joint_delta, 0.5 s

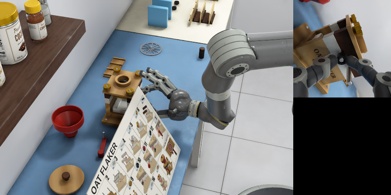R joints -42 75 -21 122 67 -104 84, 653 88 111, 100 -3 -8, 6 -42 90, 14, tips 0 -20 176, 30 94 176, 0 17 178, -30 94 176. Torso joints 908. Base. Camera 236 1089 1098, 28 -68 -67, -93 -38 -1

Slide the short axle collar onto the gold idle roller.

R504499498490490512490486t500506498i500501500m500491497r500501500 B500500500
